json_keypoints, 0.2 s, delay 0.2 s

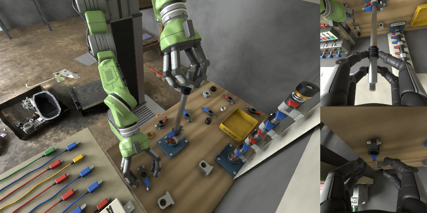R 570 -364 771, 64 -18 -74, 27 96 0, 48, tips 18 -32 147, 18 32 147, -18 32 146, -18 -32 147. L 546 -189 1048, 64 -17 -75, 25 97 0, 19, tips 19 17 146, 18 -18 146, -18 -5 142, -18 7 142. Base. Camera 694 -448 1285, -46 48 -75, 68 73 5
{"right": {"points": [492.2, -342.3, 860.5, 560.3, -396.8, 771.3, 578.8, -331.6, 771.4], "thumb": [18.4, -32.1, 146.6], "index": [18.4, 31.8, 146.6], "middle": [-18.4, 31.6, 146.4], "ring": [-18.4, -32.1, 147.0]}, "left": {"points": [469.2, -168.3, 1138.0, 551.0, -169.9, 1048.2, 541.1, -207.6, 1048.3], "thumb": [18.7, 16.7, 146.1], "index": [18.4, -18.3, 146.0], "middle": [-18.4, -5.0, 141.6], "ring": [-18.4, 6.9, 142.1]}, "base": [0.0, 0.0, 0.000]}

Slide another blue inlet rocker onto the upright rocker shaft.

{"right": {"points": [492.3, -342.3, 860.5, 560.2, -397.0, 771.3, 578.9, -331.4, 771.3], "thumb": [18.4, -32.0, 146.6], "index": [18.4, 31.8, 146.5], "ring": [-18.4, -31.7, 147.0]}, "left": {"points": [467.9, -168.5, 1020.7, 548.5, -177.1, 931.4, 542.4, -200.6, 931.4], "thumb": [18.6, 2.8, 140.2], "index": [20.4, 1.7, 138.0], "middle": [-18.4, 1.7, 138.3], "ring": [-18.4, 0.0, 139.0]}, "base": [0.1, 0.1, 0.000]}
